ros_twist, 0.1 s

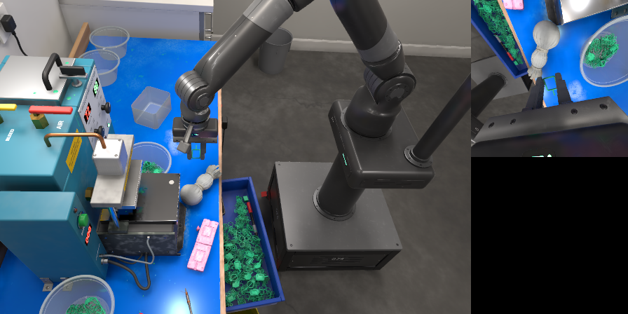R 617 205 121, 0 1 -100, 100 0 0, 25. Camera 591 801 856, -9 -62 -78, -100 4 8

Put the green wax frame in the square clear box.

twist: {linear: {x: 0.113, y: -0.207, z: 0.006}, angular: {x: 0.00, y: 0.00, z: 0.00}}
gripper: {position: 0.022}
